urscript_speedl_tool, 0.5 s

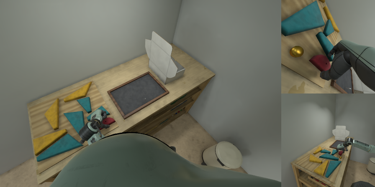R -249 813 340, 36 91 22, -52 0 85, 47, tips 20 11 149, 20 101 150, 8 52 90, -13 48 80. Base. Camera 857, 0 82 58, 100 0 0

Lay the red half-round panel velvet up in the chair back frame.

speedl(in_tool([0.010, 0.000, 0.022, 0.00, 0.00, 0.00]), a=5)
rq_move(175)
set_thumb([0.000, 0.015, 0.000])
set_index([0.000, -0.017, 0.000])
set_middle([0.000, 0.000, 0.000])
set_ring([0.000, 0.000, 0.000])
set_base([0.000, 0.000, 0.000])
